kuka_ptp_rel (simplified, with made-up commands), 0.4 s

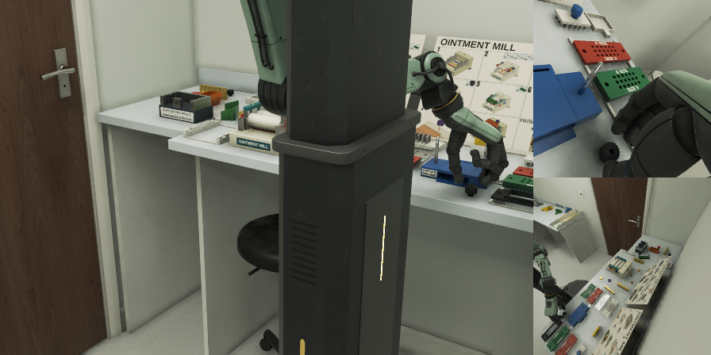R joints 109 10 85 -25 -67 44, -157 -507 46, 0 1 -100, -85 -53 0, 34, tips 19 30 149, 31 82 150, 8 83 150, -14 49 80. Torso joints 826. Base. Camera -538 823 533, 53 -77 -35, -82 -57 -1

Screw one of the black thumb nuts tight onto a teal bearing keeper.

PTP_REL {A1 0.05, A2 0.18, A3 -3.71, A4 -0.71, A5 3.23, A6 1.63}
GRIP(33.9)
